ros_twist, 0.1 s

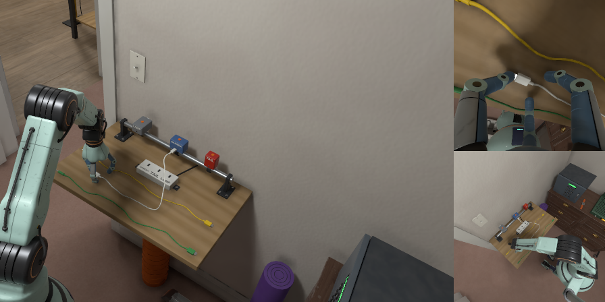R 440 186 22, -1 -7 -100, -3 -100 7, 57, tips 0 -36 147, 32 18 146, -31 18 146. Base. Camera -295 -591 1150, 69 27 -67, 49 -85 16

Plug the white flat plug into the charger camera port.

twist: {linear: {x: 0.000, y: 0.001, z: -0.007}, angular: {x: 0.00, y: 0.00, z: 0.00}}
gripper: {position: 0.056}
thumb: {thumb_x: 0.000, thumb_y: 0.000, thumb_z: 0.000}
index: {index_x: 0.000, index_y: 0.000, index_z: 0.000}
middle: {middle_x: 0.000, middle_y: 0.000, middle_z: 0.000}
cmd_vel: {linear: {x: 0.000, y: 0.000}, angular: {z: 0.00}}
